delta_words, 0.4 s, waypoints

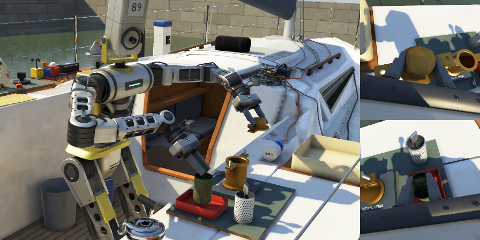R 104 545 1341, 66 65 -38, -49 0 -87, 25. L 333 467 1667, 47 65 -60, -79 0 -61, 54. Base. Camera 1485, 1 27 96, 100 -5 0

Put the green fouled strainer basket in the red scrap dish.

R down 22 away 1 tipaway 0 close 10 L left 1 up 2 tipaway 0 close 11 B500500500
